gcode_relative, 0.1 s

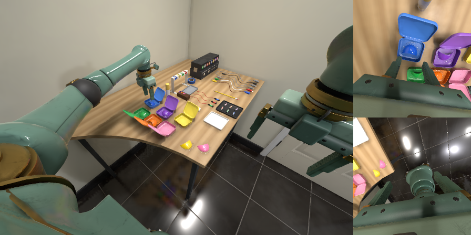R 429 -76 237, 0 0 -100, -28 -96 0, 110. L 608 477 77, 0 -1 -100, -29 -96 1, 54. Camera 188 43 478, 61 37 -70, 52 -86 0

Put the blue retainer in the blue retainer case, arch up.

T2 G91 G1 X-9.8 Y-5.3 Z12.7 A0.1 B-0.1 C0.0 S94.1
